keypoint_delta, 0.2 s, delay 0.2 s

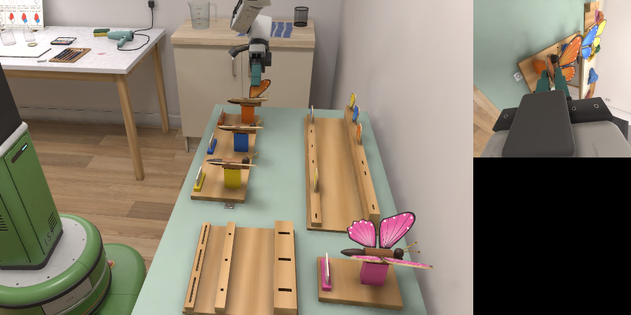R 53 516 1176, -9 60 -80, -9 -80 -59, 15. Base. Camera 638, -1 56 83, 100 2 0

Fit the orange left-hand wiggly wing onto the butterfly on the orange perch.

R502486518501501500501501500 B500500500
